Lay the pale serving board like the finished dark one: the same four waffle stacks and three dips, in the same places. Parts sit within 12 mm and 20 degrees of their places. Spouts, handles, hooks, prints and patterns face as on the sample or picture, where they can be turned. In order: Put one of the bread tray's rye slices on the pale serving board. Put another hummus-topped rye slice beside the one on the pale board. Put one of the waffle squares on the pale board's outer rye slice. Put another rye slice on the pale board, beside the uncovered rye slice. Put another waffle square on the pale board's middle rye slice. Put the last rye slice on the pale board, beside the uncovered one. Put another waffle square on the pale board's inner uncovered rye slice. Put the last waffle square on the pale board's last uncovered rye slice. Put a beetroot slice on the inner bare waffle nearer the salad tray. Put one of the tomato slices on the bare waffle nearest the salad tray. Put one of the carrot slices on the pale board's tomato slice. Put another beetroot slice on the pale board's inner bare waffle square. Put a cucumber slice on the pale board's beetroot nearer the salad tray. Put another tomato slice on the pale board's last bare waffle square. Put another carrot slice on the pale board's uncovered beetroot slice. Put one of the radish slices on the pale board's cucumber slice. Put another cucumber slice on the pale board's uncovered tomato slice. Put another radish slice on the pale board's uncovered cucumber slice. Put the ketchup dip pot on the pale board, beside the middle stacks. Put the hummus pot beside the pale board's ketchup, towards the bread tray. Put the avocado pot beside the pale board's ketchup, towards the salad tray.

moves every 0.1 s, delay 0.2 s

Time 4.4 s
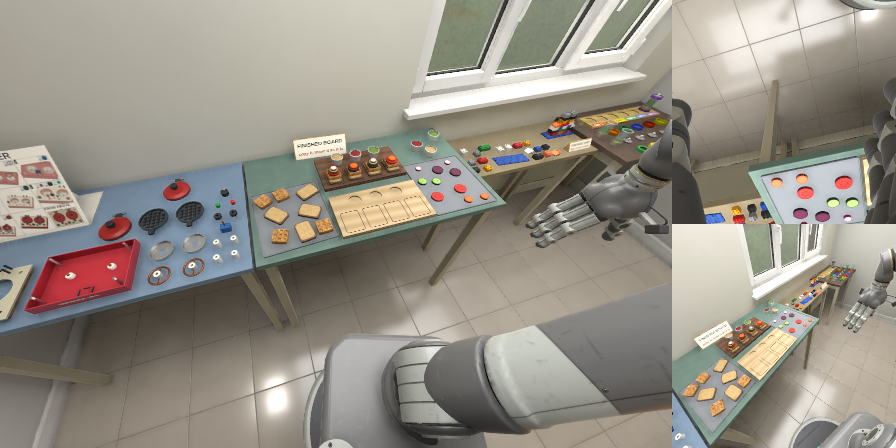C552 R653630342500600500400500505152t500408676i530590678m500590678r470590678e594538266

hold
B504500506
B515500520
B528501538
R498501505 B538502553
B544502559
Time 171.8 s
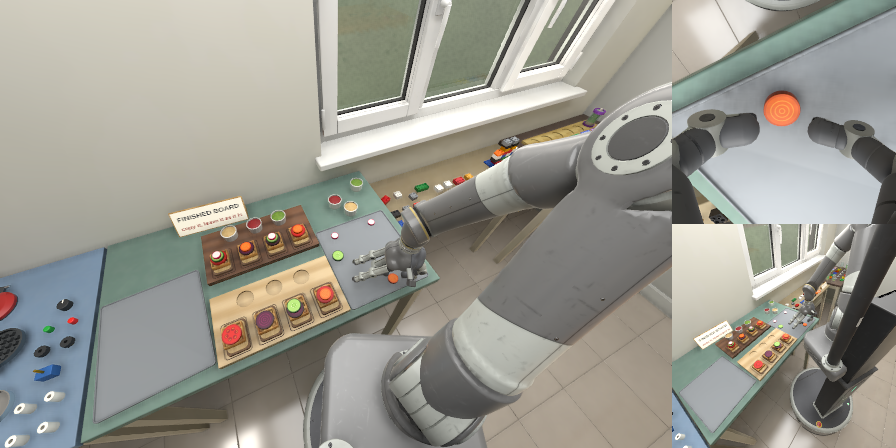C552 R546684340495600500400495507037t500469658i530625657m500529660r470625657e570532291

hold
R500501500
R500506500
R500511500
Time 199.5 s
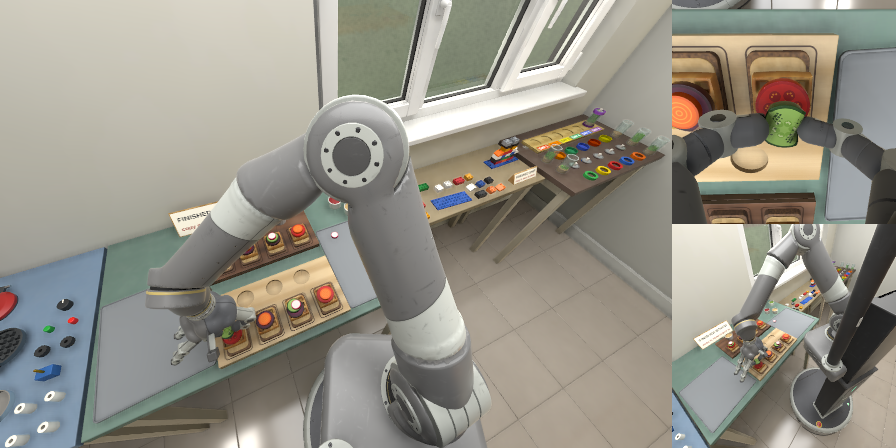C552 R427672296498600499406498465022t500476658i530622659m500521660r470617663e504541308

hold
hold
R500504500
R500508500
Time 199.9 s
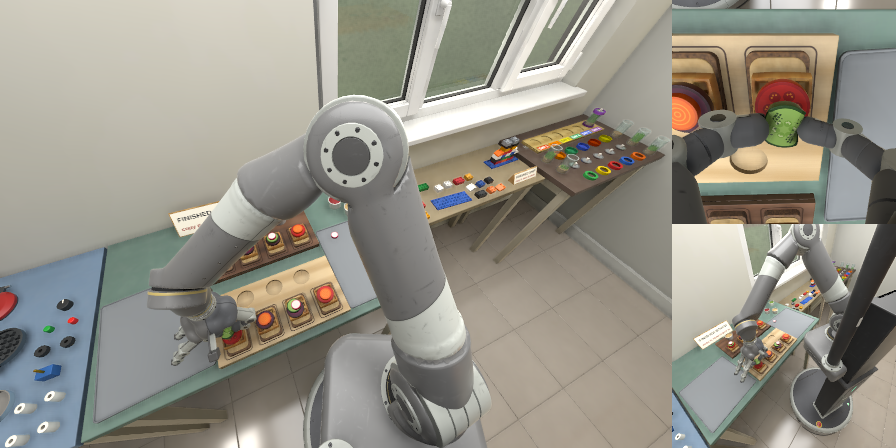C552 R427672296497600499406497465022t500476658i530622659m500521660r470617663e505541308

R500508500
R500506500
hold
hold
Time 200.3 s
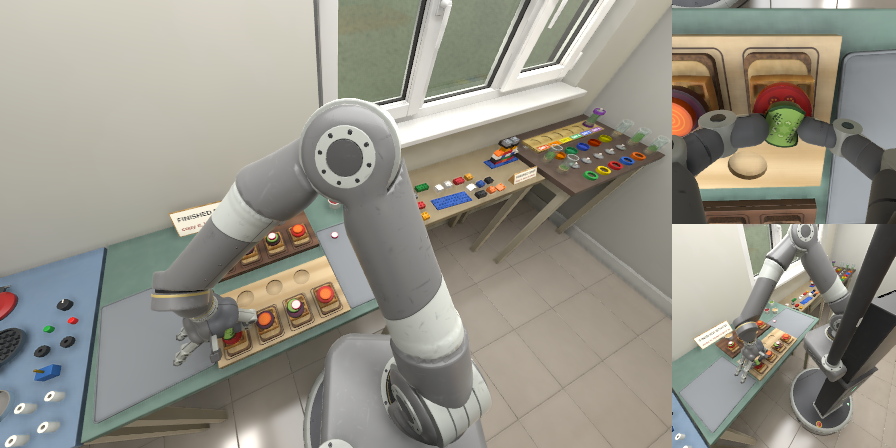C552 R427675296497600499406497465022t500476658i530622659m500521660r470617663e503542309

R500500500
hold
Rm500499500r500505496
R501501500r500502499
Rt500499500m500501500r500500501
R500501500t500497500m500502500
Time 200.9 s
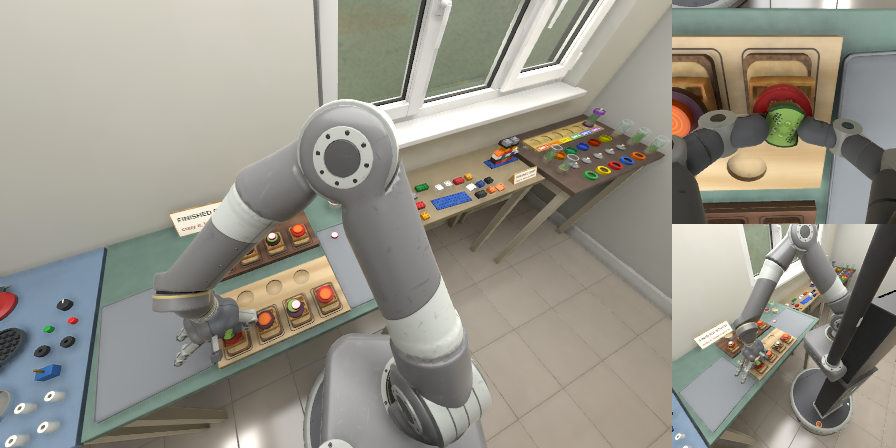C552 R427676296497600499406497465022t500476658i530622659m500521661r470620662e503542310

Rt500496500m500504500
R500499500t500495500m500505499
R501497500t500490501i500501499m500510499r500504497
Rt500490501i500502499m500510499r500506495
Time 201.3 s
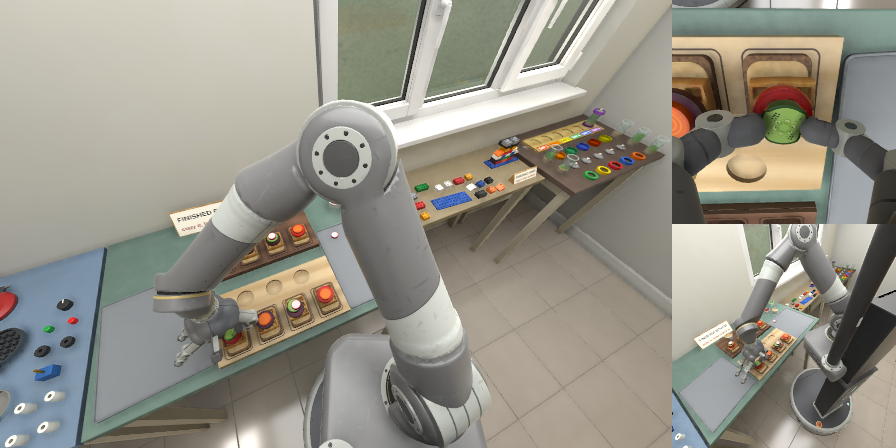C552 R427676296497600499406497465028t500473658i530622659m500524661r470617664e503542310

Rt500494500m500506500r500506495
Rt500499499i500502499m500501500r500505495
hold
R500499500
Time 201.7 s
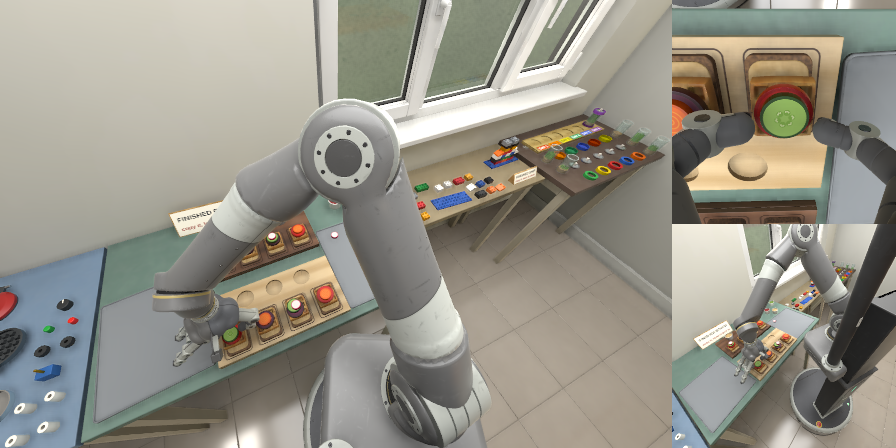C552 R427675296497600499406497465045t500465658i530624657m500533660r470622659e503542309

R500494500r500503497
R501488501500501500500r500503497
R506479507500503500500r500503497
R513474516500507500500
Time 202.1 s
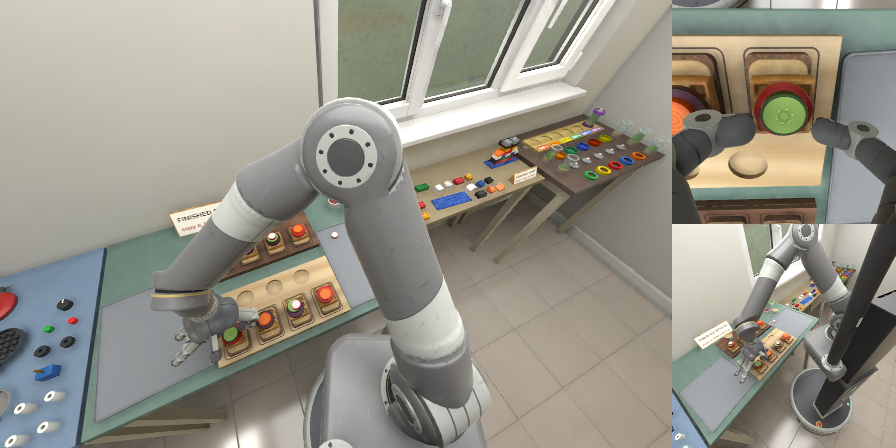C552 R427673296497600499406497466043t500466657i530625657m500532660r470619662e505541308

R522478528500512500500r500503497
R529485538500517500500r500503497
R532492542499519500500
R533497542499519500500e525494499
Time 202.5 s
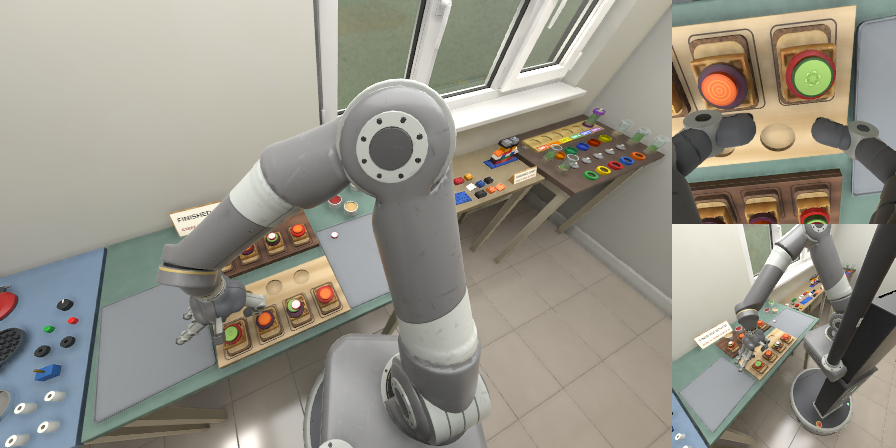C552 R434664305497600500402497479043t500466657i530625657m500532660r470617664e513536305

R533500542500518499500e522496500
R534500543500518499500r500506495e519496499
R533500542500519500500e517497499
R533500542501519500500e515498500
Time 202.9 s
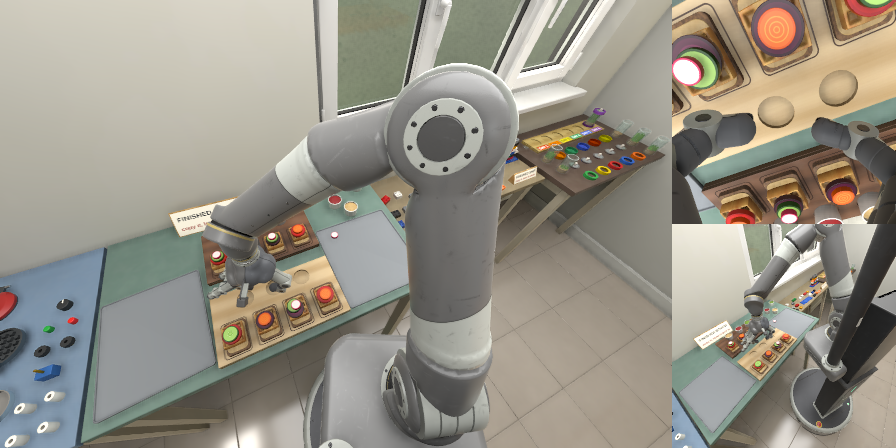C552 R449663323497600500400497507043t500466657i530625657m500532660r470615665e525532303

R533500543501519499500r500505496
R533500543500518499500r500505496
R533501542500518500500r500505496
R533501542501519500500r500505496
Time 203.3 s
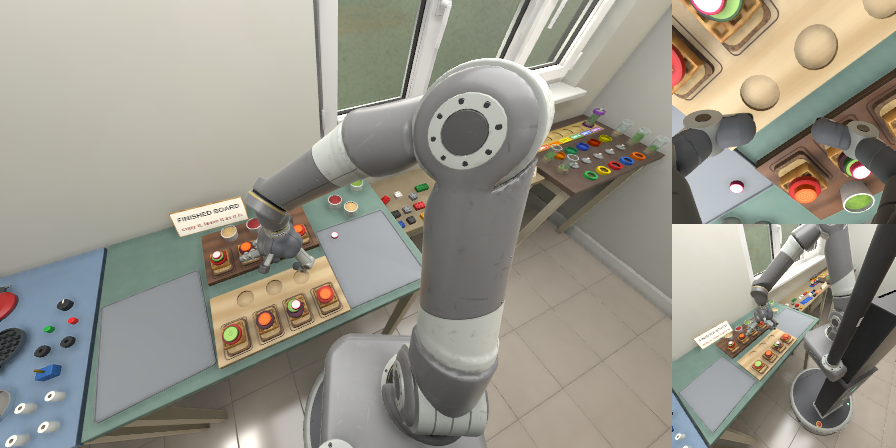C552 R464663342497600501407497536043t500466657i530625657m500532660r470619662e532531304

R533503542501519500500
R533506542501518500500
R533510542500518500500
R532513541500518500500r500502498
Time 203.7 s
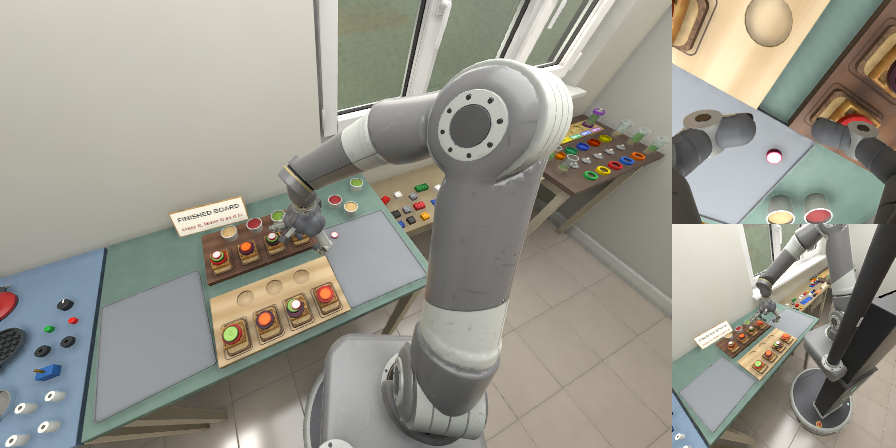C552 R481665363497600502423496564043t500466657i530625657m500532660r470623658e539534308

R530520539501517499500
R527527535501515499500
R520532526501511500500
R513532516501507500500r500503497
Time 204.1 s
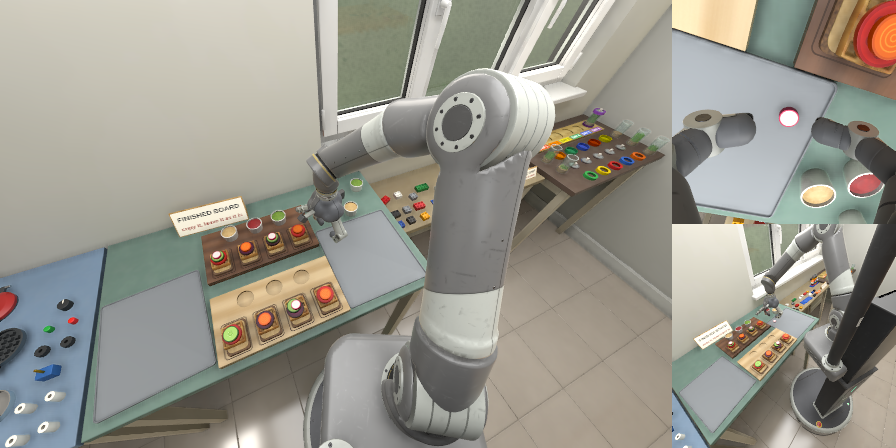C552 R494673380498600502442497582043t500466657i530625657m500532660r470623659e542541318

R506525507501503500500
R501516502501501500500
R499507500
Re502501501
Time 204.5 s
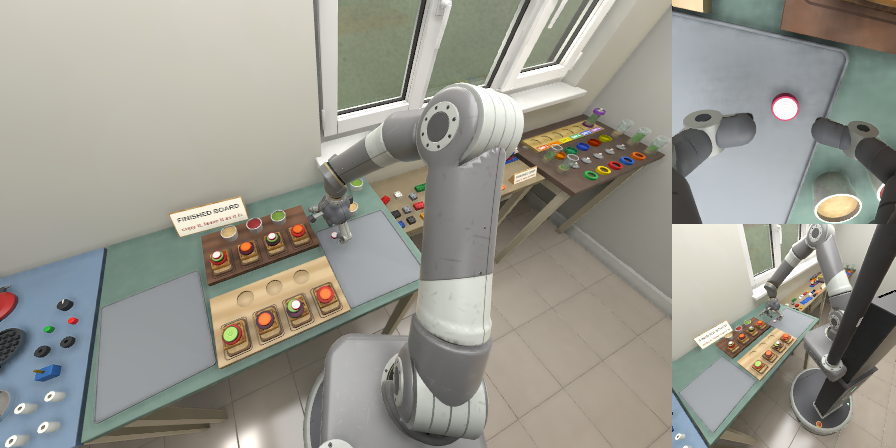C552 R498684384498600502448497585043t500466657i530625657m500532660r470623659e542546325

hold
hold
R500507501501500500500t500505500m500496500r500502498
R500513503502500501500t500506500m500495500
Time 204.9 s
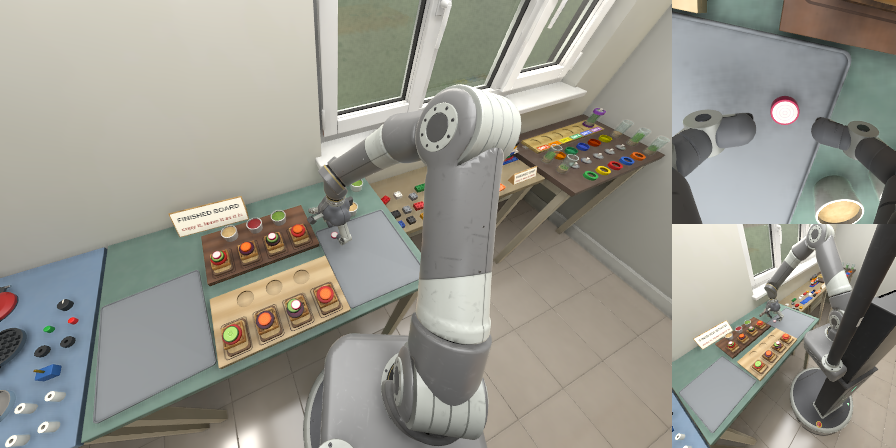C552 R498685385498600503448496585043t500466657i530625657m500532660r470622659e542547326

R500513502
R501510501t500500501m500499500
R500505500t500501500i500498502m500497499r500501499
Rt500498500i500499500m500499500r500503497
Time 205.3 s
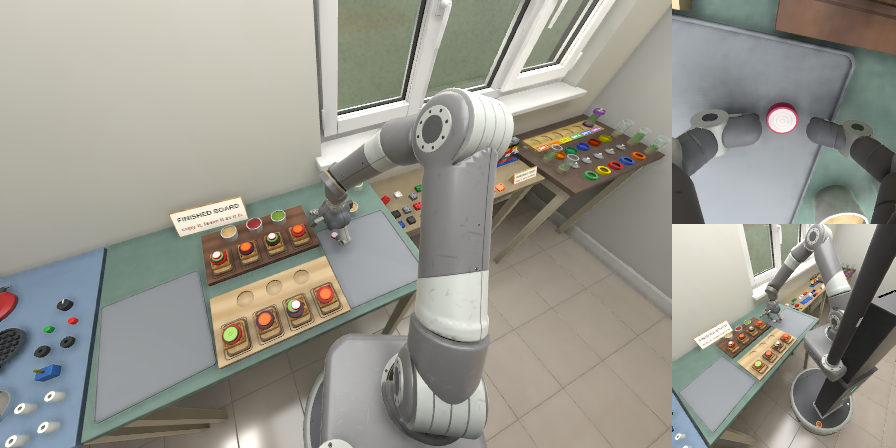C552 R498690385497600504448495585033t500471657i530625657m500528660r470622660e542549328

Rt500501499i500499501m500496499r500502498
Rt500502500i500501499m500499501r500504496
Rt500502500i500502498m500498500r500503497
Rt500507501i500503497m500496501r500505496
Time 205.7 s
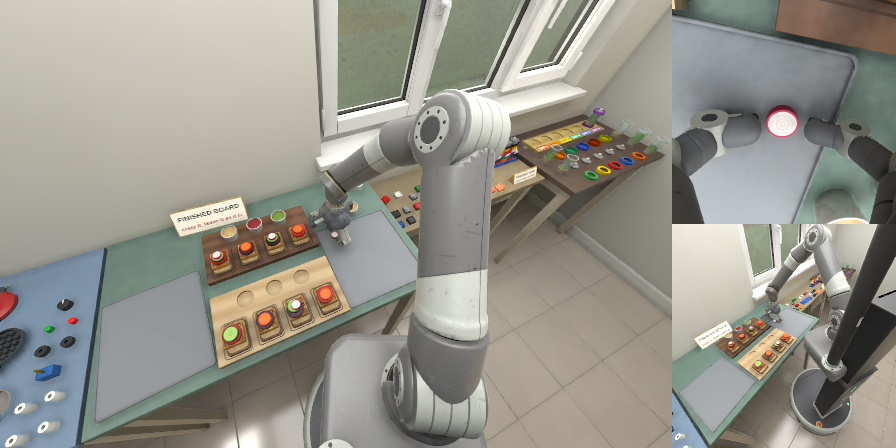C552 R498690386497600505448494585032t500470657i530621660m500525659r470620661e541550329

Rt500510500m500495500
Rt500504500
Rt500503500m500495500
Rt500502500m500495500
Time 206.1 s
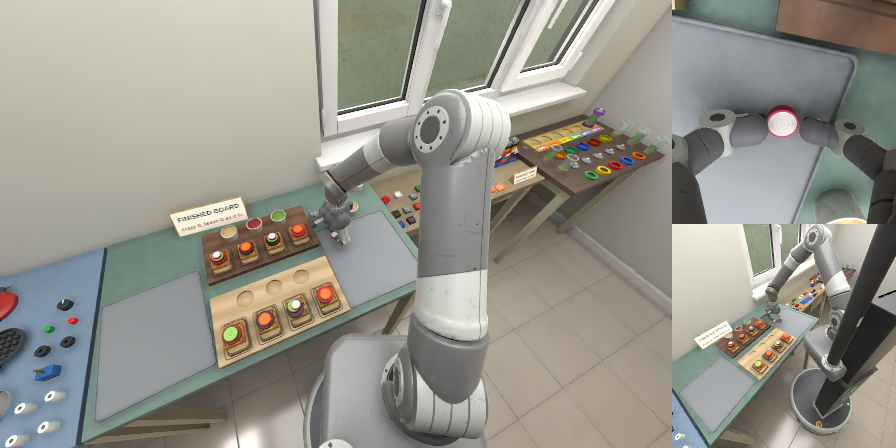C552 R498690386497600505448494585020t500478658i530621660m500521660r470622659e541549328

Rt500499500m500499500
Rt500499498i500502498m500498498r500501499
Ri500499500r500498502
Rt500502499i500498502m500496499r500496503
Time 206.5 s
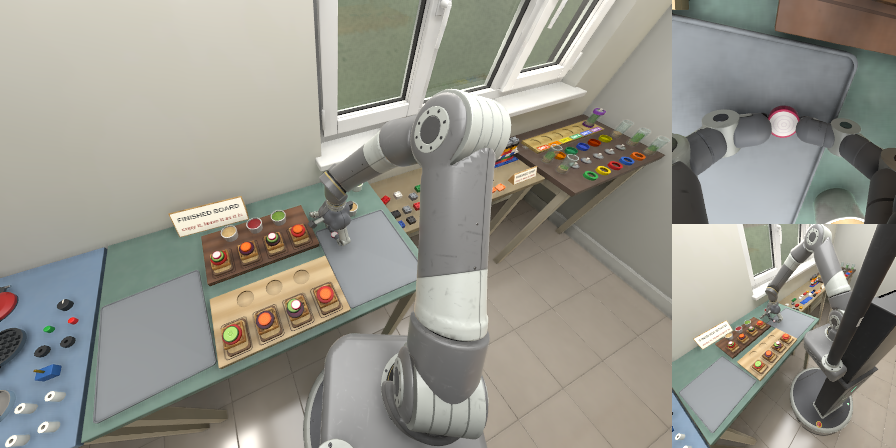C552 R498690386497600505448494585019t500478658i530621660m500520661r470623659e541549328

Ri500498501r500496503
Rm500497500r500497502
Ri500500499m500497499
Ri500502498r500503498
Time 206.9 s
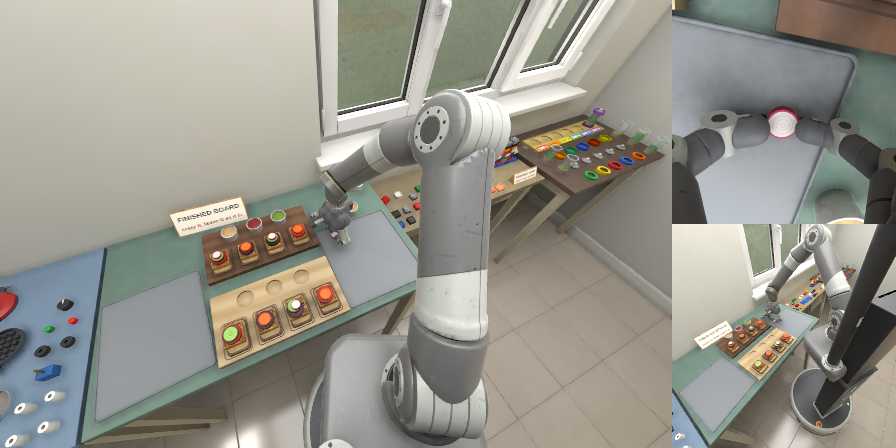C552 R498690386497600505448494585019t500477658i530616664m500519660r470615665e541549328

R500499500r500504497
R500496500
R500492500
R500488500
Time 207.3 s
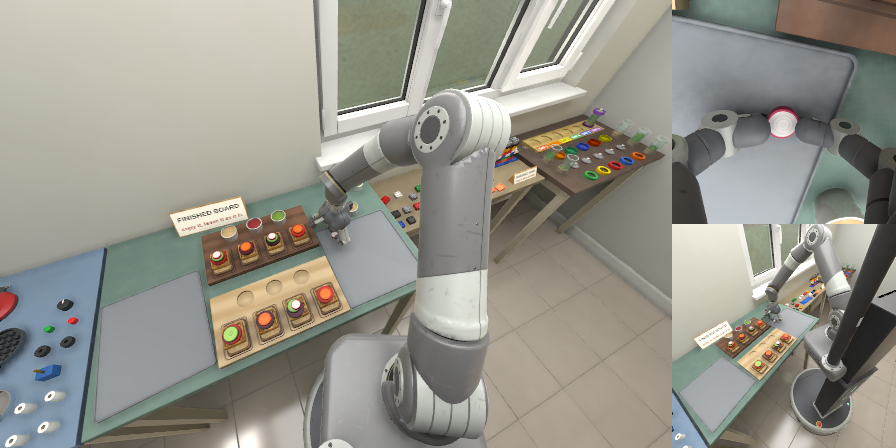C552 R498690385497600505448494585018t500477658i530611668m500519661r470615665e541549328

R501478500
R500468499
R496461494500499500500
R490459487499497500500
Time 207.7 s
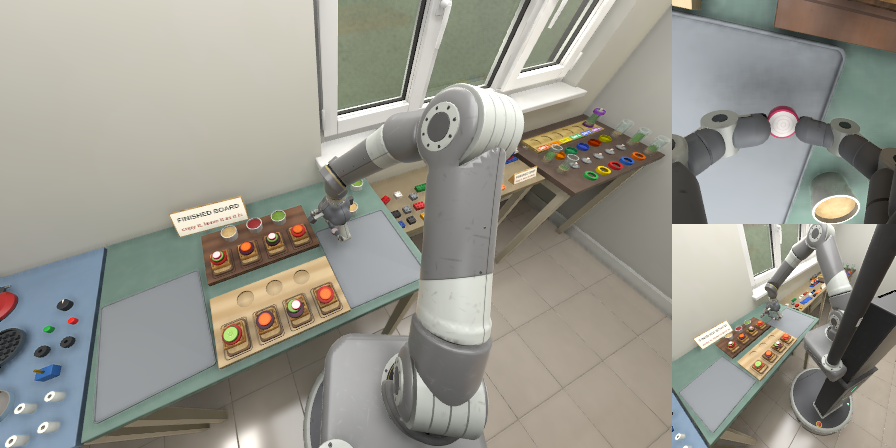C552 R498682385497600505448494585018t500477658i530611668m500519661r470615665e542546325

R481469475499494500500
R473482465500491500500
R469492460500490499500
R468497459499490499500
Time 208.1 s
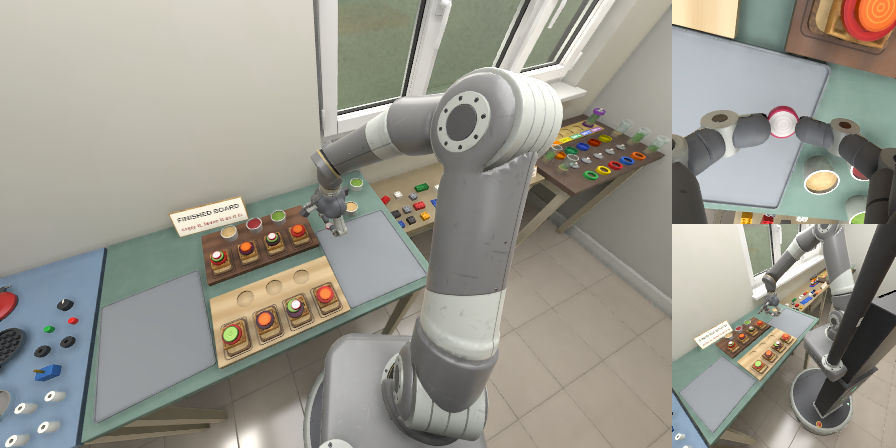C552 R490667375496600505441494580018t500477658i530611668m500519661r470615665e540536312

R468499459499490500500
R469500460499490500500e491495490
R469500459500490500500e491496491
R469500459500490501500
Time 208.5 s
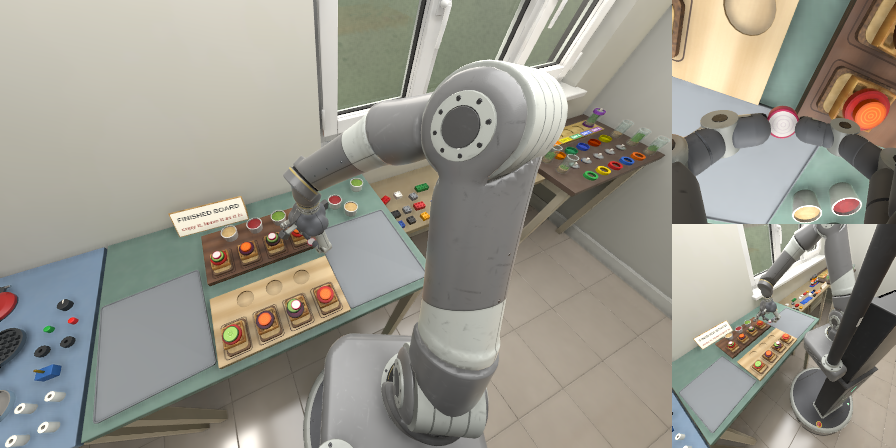C552 R476666358497600504429495570018t500477658i530611668m500519661r470615665e535532306

R469500459499490501500
R469500459499490500500
R468500460499490500500
R468500460500490500500
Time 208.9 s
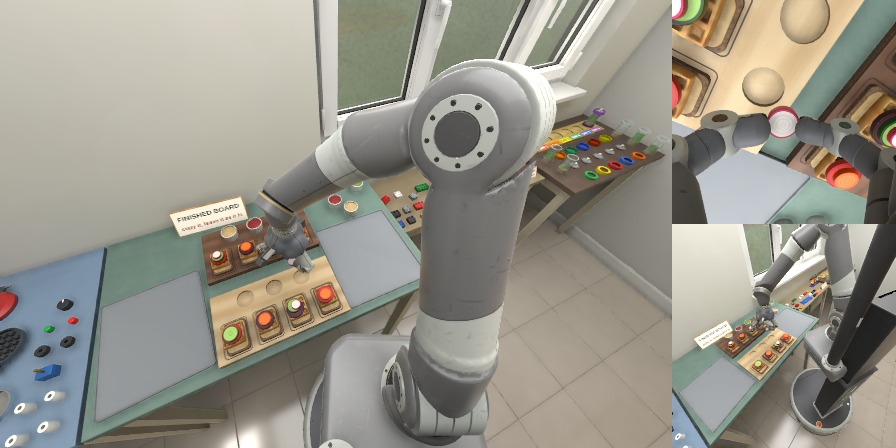C552 R464666342496600503420495560018t500477658i530611668m500519661r470615665e531531303

R469500459500490500500
R469500458499490501500
R469500459499490501500
R469500460500490500500i500505496m500496498
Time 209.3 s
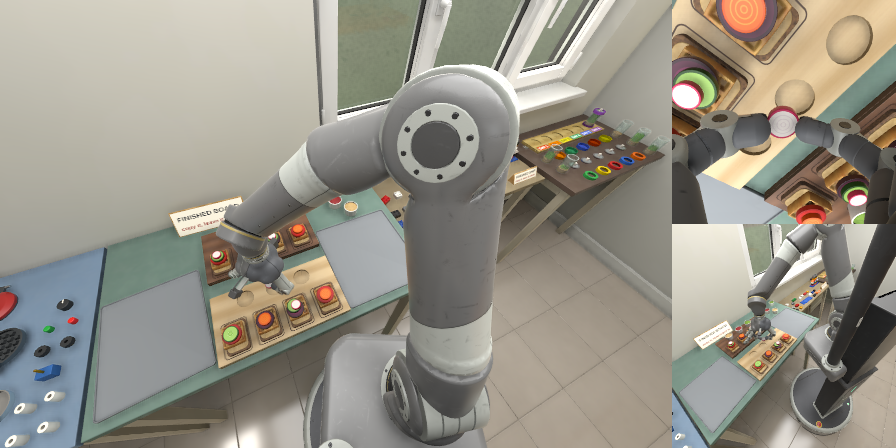C552 R448666322495600503411495546018t500477658i530611668m500519661r470615665e522531300

R469500460500491500500
R469501461500491501500
R474505465499491501500
R479508472499493500500
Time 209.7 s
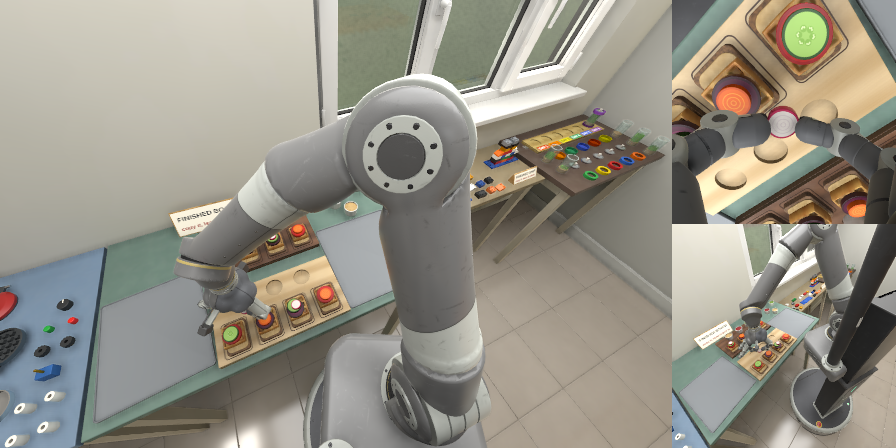C552 R435666306495600502406495534018t500477658i530611668m500519660r470615665e515532300

R487510484500496500500
R494509493
R499505497
hold
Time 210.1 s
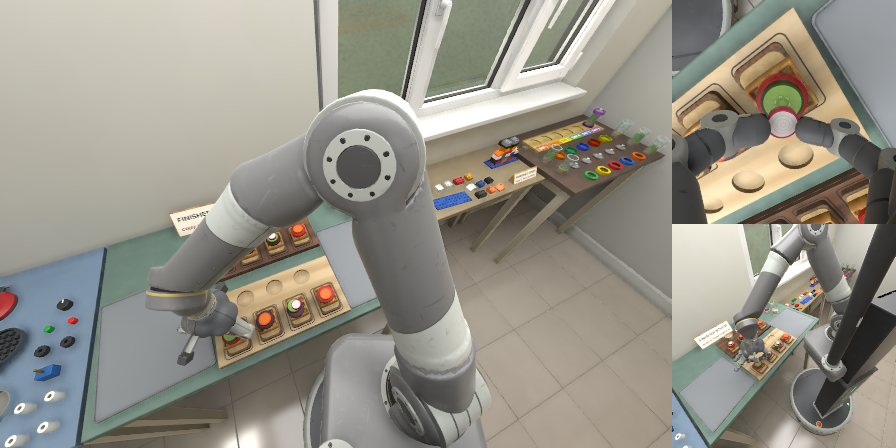C552 R428670296496600502403495525018t500477658i530611668m500519660r470615665e506536300

hold
hold
R500504500
R500508500e497505507
R500509500e497505508
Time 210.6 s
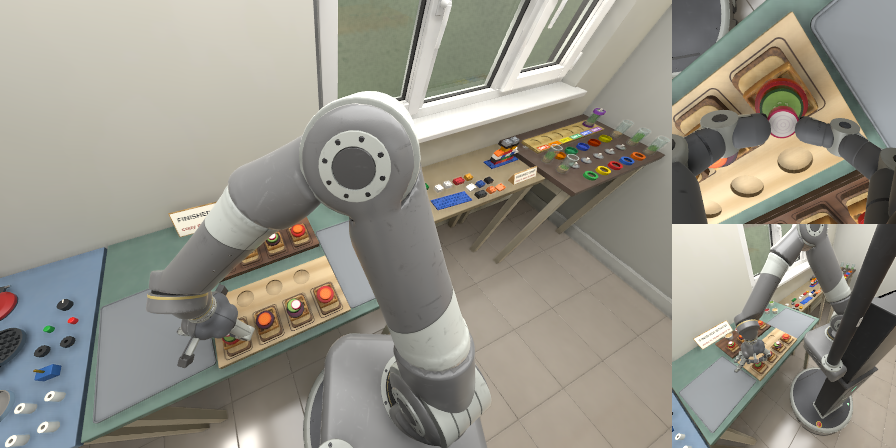C552 R427671295495600502403495525018t500477658i530611668m500519660r470615665e505536301

R501507500e497503504
R501504500e498501501
Re499500500
R500500500
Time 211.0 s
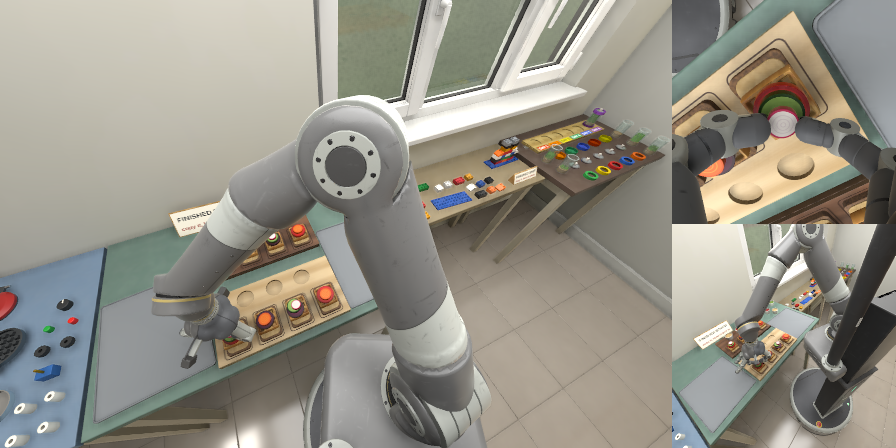C552 R427674295495600502403495525018t500477658i530611668m500519660r470615665e503538303

hold
Rt500501500i500504497m500497498r500501499
R500499500i500502499m500499499
Rt500499500i500501500m500501500r500501500
